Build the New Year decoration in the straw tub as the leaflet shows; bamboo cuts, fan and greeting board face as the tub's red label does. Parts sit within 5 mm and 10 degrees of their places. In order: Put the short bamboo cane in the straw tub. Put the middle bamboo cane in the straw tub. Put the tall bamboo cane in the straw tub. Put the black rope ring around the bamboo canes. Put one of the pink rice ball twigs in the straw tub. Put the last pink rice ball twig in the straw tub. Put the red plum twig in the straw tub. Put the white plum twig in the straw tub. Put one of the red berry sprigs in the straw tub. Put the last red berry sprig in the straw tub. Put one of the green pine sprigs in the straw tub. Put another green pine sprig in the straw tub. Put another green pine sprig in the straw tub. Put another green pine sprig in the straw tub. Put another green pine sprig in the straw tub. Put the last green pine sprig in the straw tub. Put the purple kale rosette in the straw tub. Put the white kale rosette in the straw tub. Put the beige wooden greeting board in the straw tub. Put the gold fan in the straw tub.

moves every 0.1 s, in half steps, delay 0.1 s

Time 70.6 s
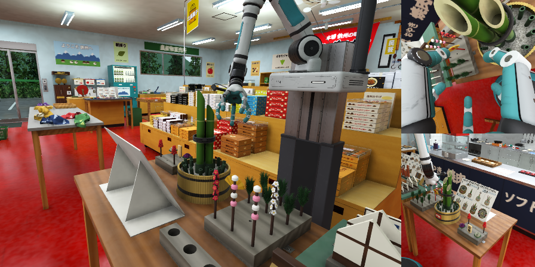C513 R536531474487577437567554552099t500438647i551483647m533545647r468544647l448483647e572385515

R520500423504488485500t500509500i488504500m493490500r507490500l512504500
R510502421503490488500t500510500i488504500m493490500r507490500l512504500
R502504420503490488500t500511500i488504500m493490500r507490500l512504500
R495504421503490488500t500511500i488504500m493490500r507490500l511504500
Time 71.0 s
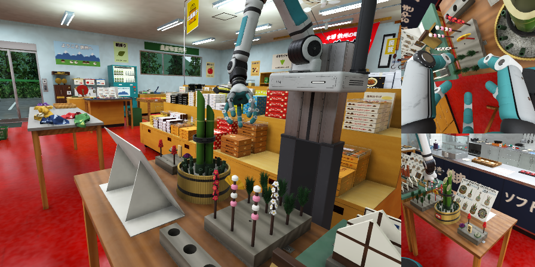C513 R541532457501580439567544559074t500449647i538488647m525535647r476533647l462488647e572386504

R489504422502492490500t500511500i488504500m493490500r507490500l511504500
R484506421503492492500t500511499i494502499m495493499r504495499l506502499
R481508423503492492500t500511500i495501499m496494499r504495499l506502499
R479508424500494491500t500511500m497496499r503497499
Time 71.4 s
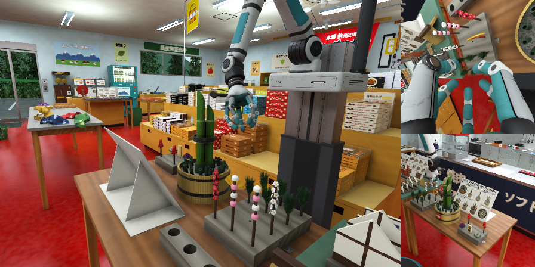C513 R539534439512581443566536565047t500463647i525492647m517524647r483523647l474492647e570390493

R479508424501494493500t500504500m498498499r501498499l502500499
R477508425503494492500t500506497i489504495m492490495r507490495l512503495
R477508425503494492500t500501500i500500501m499499500r500499500l501500500
R478510427503494492500t500504500i501500501
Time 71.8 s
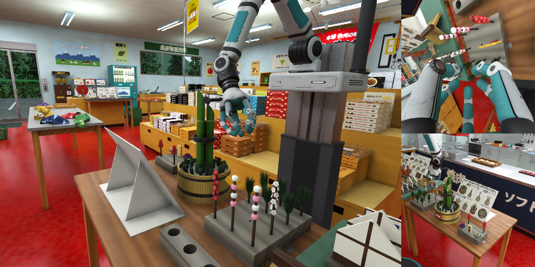C513 R534536421520581445565530569034t500472646i522493646m514519646r486519645l478493645e566398484

R478512427503494492500t500502502
R476516427504494494500t500501500i498501499m499498500r501499500l501501500
R475518426504494494500t500508496i488504494m492489494r508489494l512504494
R478520427504494494500t500501500i501500501m501501501r500501501l499500501
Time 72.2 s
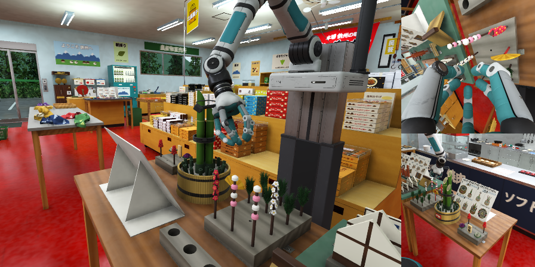C513 R529539404528582450563524574031t500475647i522493646m513519646r486519646l478493646e562408474

R481526434504496494500i504499502
R484534446503498497500
R490538467501498497500m502503501
R496534486r499501500
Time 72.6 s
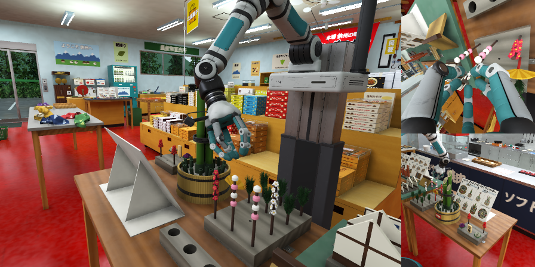C513 R525546389533582454561518577030t500477646i521493646m513518647r487518646l479493646e559422465

R499518498
hold
hold
R499498503
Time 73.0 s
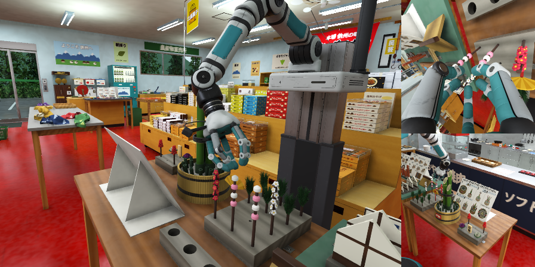C513 R524551387534582454561518577031t500476647i522493647m514519647r486519646l478493647e558427463

hold
R500502504
R500520504
R498540505t500502500i498500500m499499500r501499500l502500500
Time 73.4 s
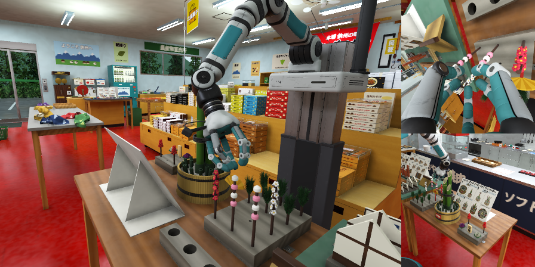C513 R524551387534582454561518577031t500476647i522493647m514519647r486519646l478493647e558428463

R497544503t500505500i495501500m497496500r503496500l505501500
R499534503
R502518504t500505500i495502500m497496500r503496500l505502500
Rt500505500i495502500m497496500r503496500l505502500
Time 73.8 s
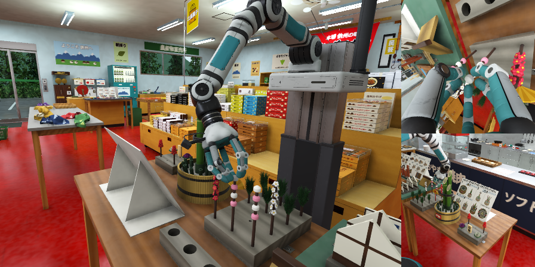C513 R524560387534582454561518577025t500480647i519494647m512517647r488517647l481494647e556434462

Rt500505500i495502500m497496500r503496500l505502500
Rt500505500i494502500m497496500r503496500l506502500
Rt500505500i494502500m497495500r503495500l506502500
Rt500501499i497501498m499498498r501498498l503501498
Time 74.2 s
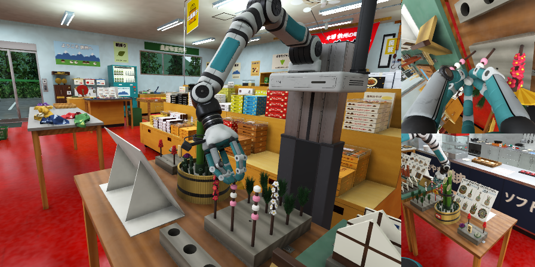C513 R524561387534582454561518577015t500485647i515495647m509513647r491513647l485495648e556435462

Rt500510494i485505490m491487490r509487490l516505489
R501496502t500519486i473509478m483477479r517477479l529509477
R501476502t500525482i466511471m479471472r521472472l535511470
R502454504m479473473r520473474l533511472
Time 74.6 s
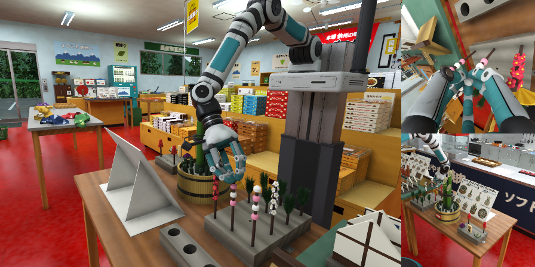C513 R524561387534582454561518577011t500487646i513496646m509511646r492511646l487496646e556435462

R502440504t500523484
R499436503500500500500
R492434506
R479434512498500501500
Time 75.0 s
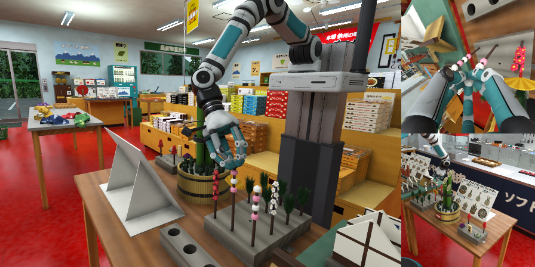C513 R524549387534582454561518577010t500488645i512496646m508511646r492511645l488496646e558426464

R453438523495498504500
R434446538492496506500
R426454555494496505500
R427460568495498504500
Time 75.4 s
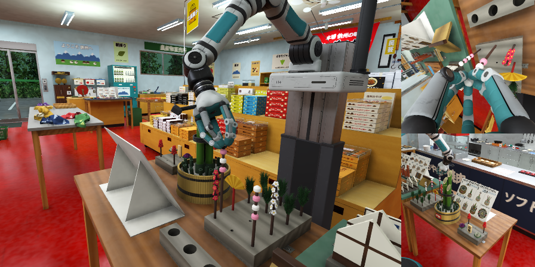C513 R514536392532581452560522577010t500488645i512496646m508511646r492511645l488496646e557420470

R437470579496498502500
R445474586499496498500
R451476592
R454478593502496499500
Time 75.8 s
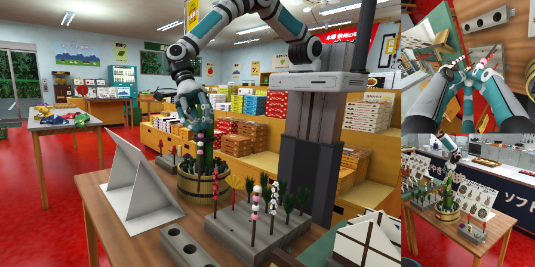C513 R500529408532581450558525578010t500488645i512496646m508511646r492511645l488496646e552418479

R457478594
R458478596
R460478597502498499500
R463480598502496499500
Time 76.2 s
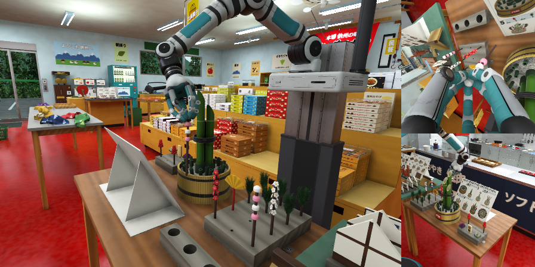C513 R490525429533581451557524579010t500488645i512496646m508511646r492511645l488496646e548417490

R470480599502496499500
R477480600
R489482602501498497500
R505486603503498497500
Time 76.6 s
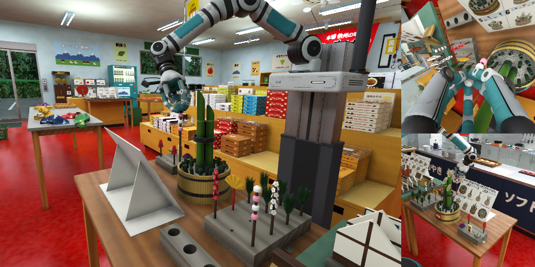C513 R482521451535581453555523580010t500488645i512496646m508511646r492511645l488496646e545416500

R525492594503498497500t500522484l531512473
R544498579502498495500
R544514555502498495500
R536532532502498495500
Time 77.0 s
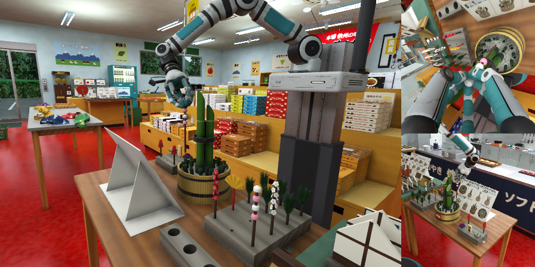C513 R487519471538581454555521581010t500488645i512496646m508511646r492511645l488496646e547411509

R522538514
R509534505
R503520501
Rm479473473r521474474
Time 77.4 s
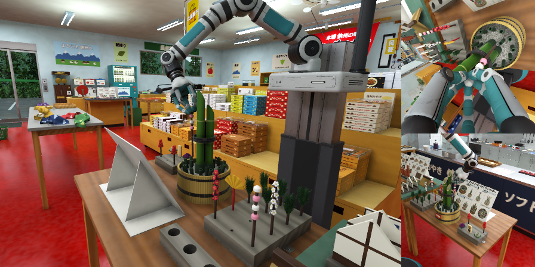C513 R492527475540580455554519582010t500488645i512496646m508511646r492511645l488496646e546412511

hold
hold
hold
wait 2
R504496500
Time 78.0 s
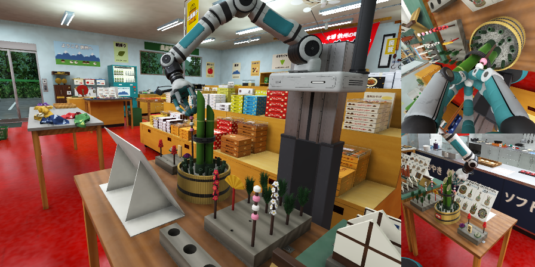C513 R491527475540580455554519582010t500488645i512496646m508511646r492511645l488497646e545413511

hold
hold
hold
R502500499503500503500
R502500499506500504500
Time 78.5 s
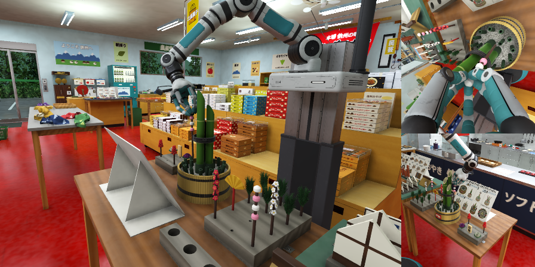C513 R492527475540580455554519582010t500488645i512496646m508511646r492511645l488497646e546412511

R502498499507500506500
R503498501507500506500
hold
hold
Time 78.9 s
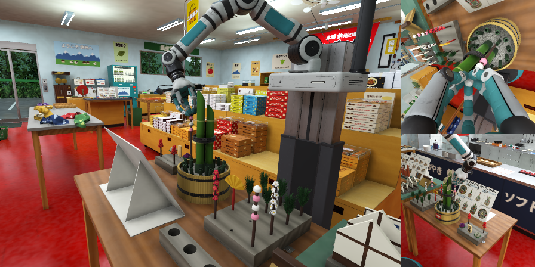C513 R492528475537583459554516583010t500488645i512496646m508511646r492511645l488497646e547410509

Ri467511472m478473473l531510474
hold
hold
R503502501
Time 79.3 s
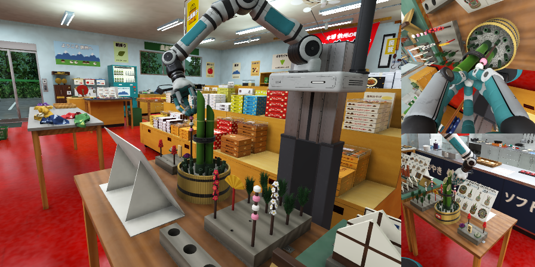C513 R492528475537584460554516583010t500488645i512496646m508511646r492511645l488496646e547410509

R501506502
R501508502
R503508501
R503508501
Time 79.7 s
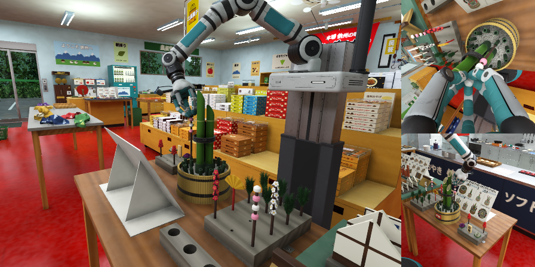C513 R491529475537584460554516583010t500488645i512496646m508511646r492511645l488496646e547411509

R503508501
R502510499
R502510499
R503508501
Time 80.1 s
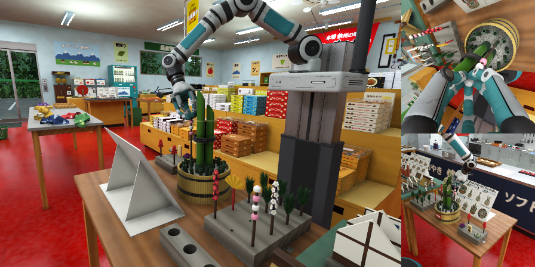C513 R492532475537584460554516583010t500488645i512497646m508511646r492511645l488496646e546413509

R503508501
R503508501
R500508500
R500508500
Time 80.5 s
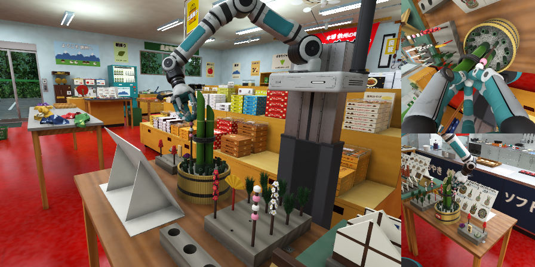C513 R492534475537584460554516583010t500488645i512497646m508511646r492511645l488496646e545414509

R503510501t501521485i467511471m477473472l531511474
R503510501
R503508501
R503508501
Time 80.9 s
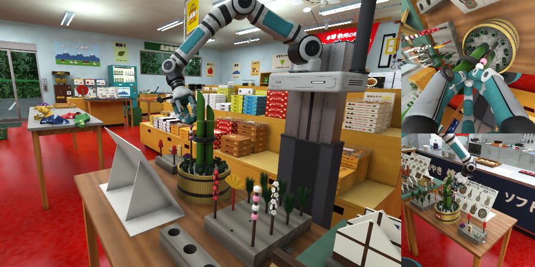C513 R491536475537584460554516583010t500488645i512497646m508511646r492511645l488496646e544416509

R503508501
R503508501
R503508501t501516489i474509480m482479480r517480482l524509482
R503506501t500506497i490503495m493492495r506492495l509503495
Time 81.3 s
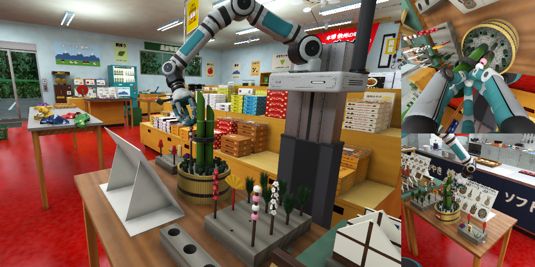C513 R491539475537584460554516583010t500488645i512497646m508511646r492511645l488496646e543417509

R502502499t500499500i500499500m500500501r500500501l500500501
R502500499m500501500r500501500l499500500
Rt500500499i500500499m500500499r500500499l500500499
Rt500500499i500500499m500500499r500500499l500500499
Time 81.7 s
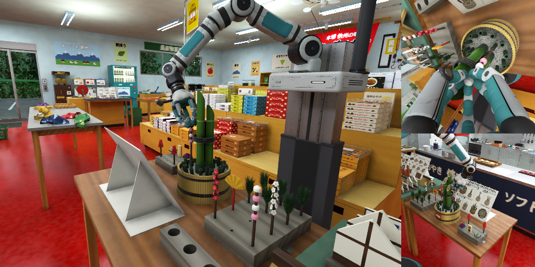C513 R491540475537584460554516583015t500486646i514496647m509513647r491513647l486495647e543418509

Rt500498499i502500499m501502499r499502499l498500499
Rt500494500i506498499m503504499r497504499l494498499
Rt500493501i507498500m503505500r496505500l493498500
R502494504t500495501i504498500m502503500r497503501l495498500
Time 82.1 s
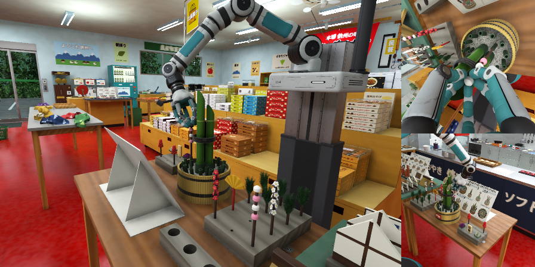C513 R491540475537584460554516583020t500482645i517495646m511515646r489515645l483495646e543418509

R495480509t500498501i502499501m501501501r499501501l498499501
R487466515
R481456515
R477454504500498500500
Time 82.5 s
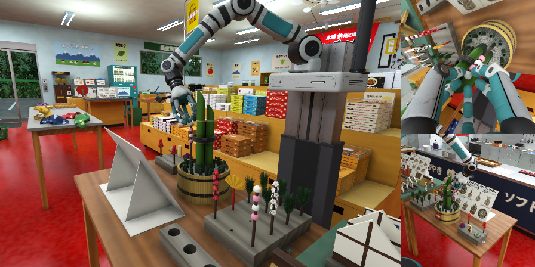C513 R489535477537584460554516583026t500479646i520494646m513517647r487517646l480493647e543416510

R474464472500494500500
R473478440500490500500
R479490413500488500500
R487498398500488500500t500498500i502499500m501502500r499502500l498499500
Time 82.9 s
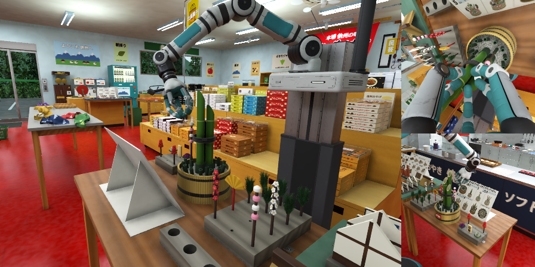C513 R483528469539584462549516586026t500479646i520494647m513517647r487517646l480493647e543418507

R505502395498488501500t500497500l497499500
R521506396498488501500i502499500
R534508399500490500500m501501500
R544510403499490498500
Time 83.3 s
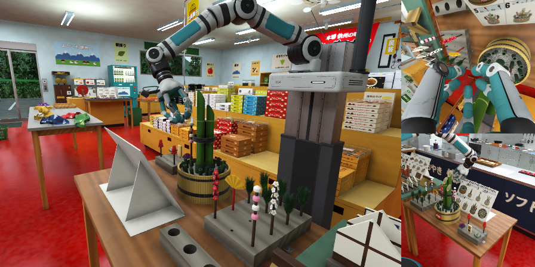C513 R485529446542584466541516590030t500476646i522493647m513519647r487519646l477492647e542424495

R550510407499490498500
R554512410499490498500
R557512411499490498500
R559512412499490498500
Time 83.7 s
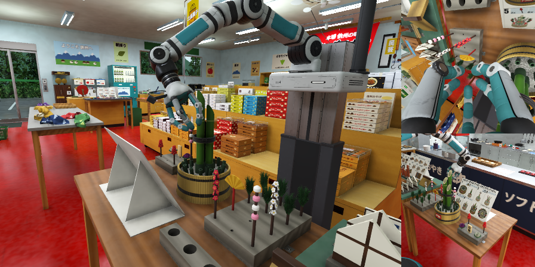C513 R496532425546583469534515593031t500476646i523493647m514519647r486519646l477492647e545427483

R560510414497490499500
R560510414497490499500
R563510415499490498500
R563512417500490500500
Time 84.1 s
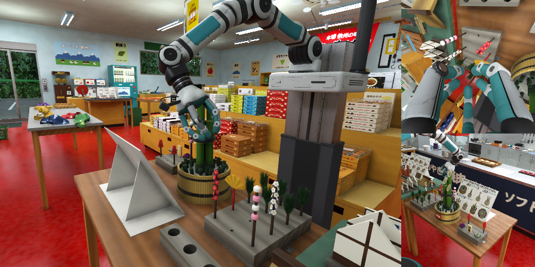C513 R509535405550582473526515595031t500476646i523493647m514519647r486519646l477492647e550430472

R563514417498492501500
R564518419497492499500
R563520421497492499500
R562524424496492502500
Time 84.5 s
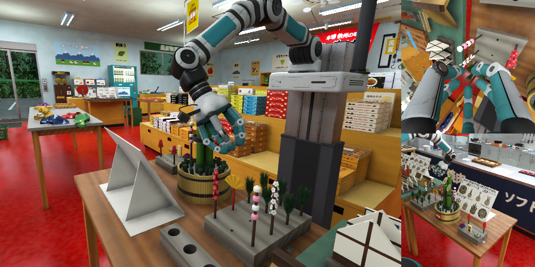C513 R524539386552582476520516597031t500476646i523493647m514519647r486519646l477492647e556435462

R556530433496494502500
R547538448497494499500
R528538470
R512534488498500501500
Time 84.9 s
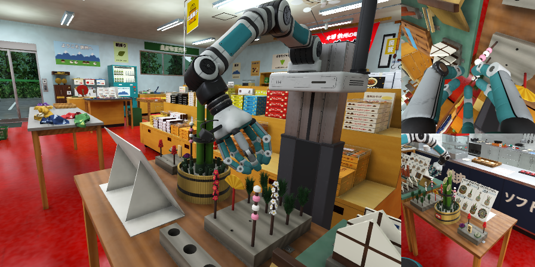C513 R535547373553582478514517598031t500476646i523493647m514519647r486519646l477492647e561444453

R502520499
hold
hold
hold
hold
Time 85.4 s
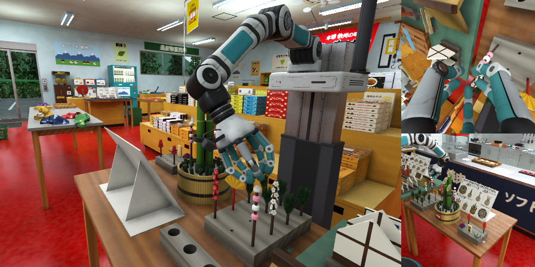C513 R535551371552582477515518597031t500476646i523493647m514519647r486519646l477492647e562448452

hold
R501496506
hold
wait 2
R500520504
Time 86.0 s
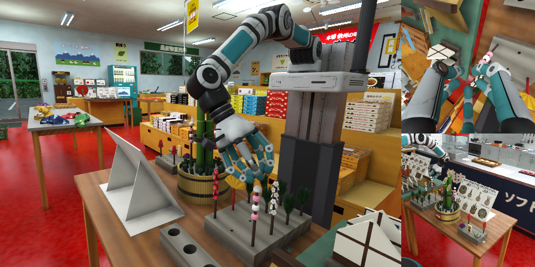C513 R535551372552582477515518597031t500476646i523493647m514519647r486519646l477492647e562448452

R498544505t500501500i498501500m499499500r500499500l502501500
R498546505t500504500i495502500m497496500r502497500l505502500
R499532503
R502516504t500504500i495501500m497496500r503497500l505502500
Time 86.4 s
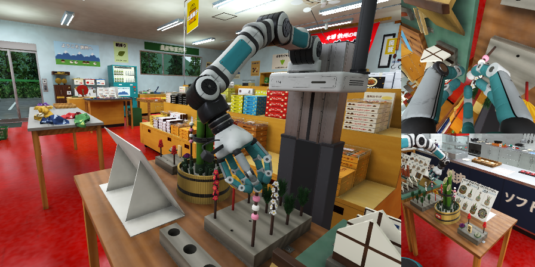C513 R535558372553582477515517597029t500477646i521493647m513518647r487518646l478493647e561454452

R502504504t500504500i495501500m497496500r503497500l505502500
Rt500504500i495501500m497496500r503497500l505502500
Rt500504500i495502500m497496500r502496500l505502500
Rt500505500i494502499m497495499r502496500l506502499
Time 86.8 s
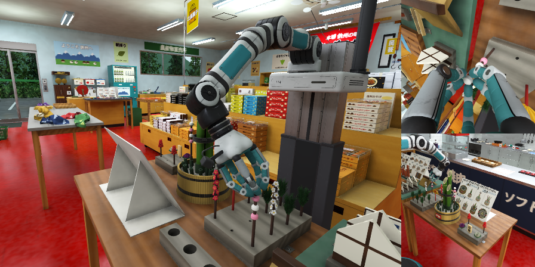C513 R535561372552582477515518597019t500482646i516495647m510514647r490515646l484495647e561456452

Rt500505500i499500499m499499499r502496500l501500499
Rt500501499i497501498m498497498r501499499l504501498
R502494504t500509494i484505490m490486490r509488491l518505489
R502476504t500518487i471509479m483476480r516478480l530509479
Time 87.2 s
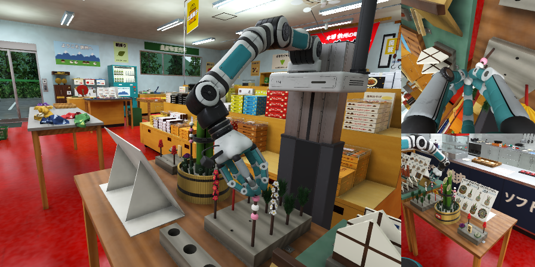C513 R535561372552582477515518597014t500485647i514495647m509513647r491513647l485495648e561456452

R501454502t500524482i465512470m478471471r520472472l536511470
R501438502t500523484i466511472m479472472r519473474l535511471
R502434505500498500500
R501432513500492500500
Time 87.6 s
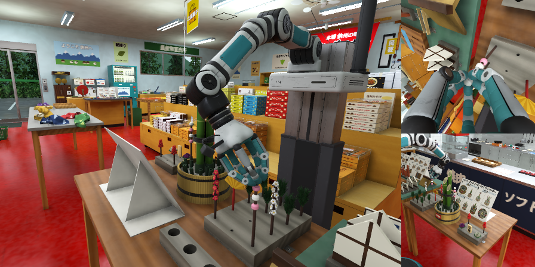C513 R535553372552582477515518597010t500487645i512496646m508510646r492511645l487496646e561449452

R500432524499486503500
R498444538498478505500
R499460551499470507500
R499470557500464509500
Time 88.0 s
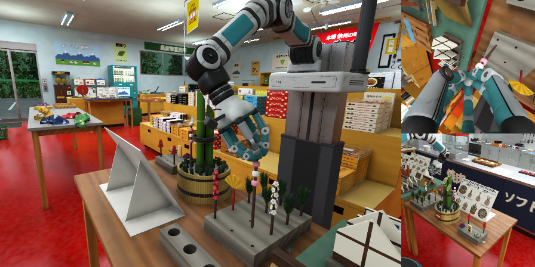C513 R535539377552583482504519598010t500487645i512496646m508510646r492511645l487496646e562437454

R498474558500462509500
R498478558499464507500
R498482558499464507500
R496482559499462507500
